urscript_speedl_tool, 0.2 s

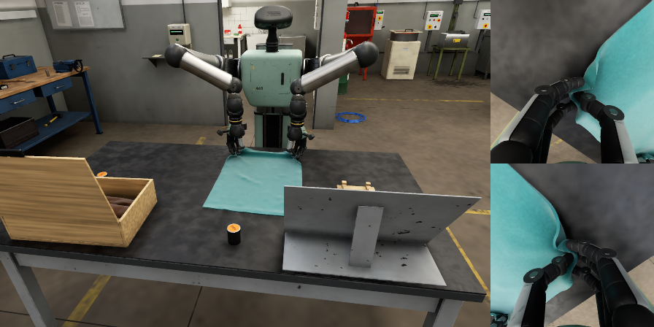R -56 640 1353, 1 100 -1, -58 1 81, 2, tips 0 -7 143, 23 0 144, 0 14 148, -23 1 144. L 217 641 1306, 0 100 1, -81 1 -59, 3, tips 0 11 144, 23 9 142, 0 -10 148, -23 2 145. Base. Camera 666, -1 46 89, 100 3 0

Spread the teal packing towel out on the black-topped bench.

speedl(in_tool([-0.001, 0.007, 0.008, 0.00, 0.00, 0.00]), a=5) # right
rq_move(255) # right
set_thumb([0.000, 0.000, 0.000]) # right
set_index([0.000, 0.000, 0.000]) # right
set_middle([0.000, 0.000, 0.000]) # right
set_ring([0.000, 0.000, 0.000]) # right
speedl(in_tool([-0.003, -0.003, 0.007, 0.00, 0.00, 0.00]), a=5) # left
rq_move(255) # left
set_thumb([0.000, 0.000, 0.000]) # left
set_index([0.000, 0.000, 0.000]) # left
set_middle([0.000, 0.000, 0.000]) # left
set_ring([0.000, 0.000, 0.000]) # left
set_base([0.000, 0.000, 0.00])
